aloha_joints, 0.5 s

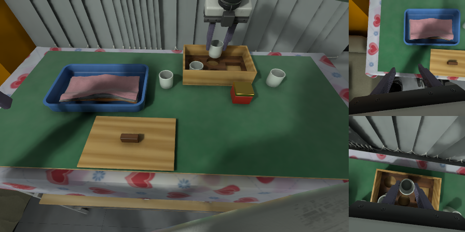R joints 104 26 -117 51 104 -70 37, 683 -294 102, 26 -7 -96, -25 -97 0, 49. L joints 87 63 -61 112 91 -107 44, 443 314 198, 19 -1 -98, -5 -100 0, 80. Torso joints 395. Base. Head -12 53. Camera 142 -16 457, 58 -13 -80, -22 -98 0
[1.515, 1.106, -1.059, 1.950, 1.580, -1.875, 0.765, 0.62, 1.821, 0.458, -2.048, 0.889, 1.816, -1.220, 0.641, 0.38, 0.395, 0.000, 0.000, 0.000, -0.217, 0.930]

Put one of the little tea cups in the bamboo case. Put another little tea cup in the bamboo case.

[1.515, 1.106, -1.059, 1.950, 1.580, -1.875, 0.765, 0.62, 1.799, 0.460, -2.047, 0.894, 1.803, -1.199, 0.650, 0.32, 0.395, 0.000, 0.000, 0.000, -0.217, 0.930]
